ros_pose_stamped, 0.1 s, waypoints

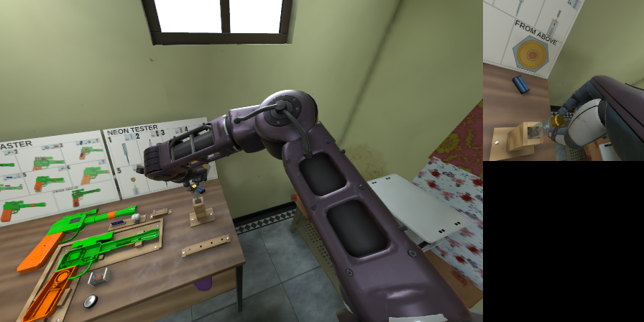R 526 75 176, 1 -1 -100, 90 -44 1, 9, tips 13 24 104, 13 55 106, 6 37 55, -8 35 48, -19 35 43. Base. Camera 137 -15 560, 79 -13 -61, -16 -99 0
pose: {position: {x: 0.5255, y: 0.0751, z: 0.1758}, orientation: {x: 0.849, y: 0.528, z: 0.003, w: 0.006}}
gripper: {position: 0.0093}
thumb: {thumb_x: 0.0125, thumb_y: 0.0239, thumb_z: 0.1043}
index: {index_x: 0.0128, index_y: 0.0551, index_z: 0.1056}
middle: {middle_x: 0.0059, middle_y: 0.0366, middle_z: 0.0546}
ring: {ring_x: -0.0082, ring_y: 0.0349, ring_z: 0.0481}
little: {little_x: -0.0188, little_y: 0.0352, little_z: 0.0428}
base: {forward: 0.0000, left: 0.0000, turn_left: 0.000}

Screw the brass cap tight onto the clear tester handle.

pose: {position: {x: 0.5269, y: 0.0759, z: 0.1752}, orientation: {x: 0.725, y: 0.689, z: -0.003, w: 0.006}}
gripper: {position: 0.0097}
thumb: {thumb_x: 0.0126, thumb_y: 0.0233, thumb_z: 0.1043}
index: {index_x: 0.0129, index_y: 0.0542, index_z: 0.1054}
middle: {middle_x: 0.0053, middle_y: 0.0367, middle_z: 0.0595}
ring: {ring_x: -0.0083, ring_y: 0.0340, ring_z: 0.0521}
little: {little_x: -0.0178, little_y: 0.0336, little_z: 0.0479}
base: {forward: 0.0004, left: -0.0003, turn_left: 0.000}
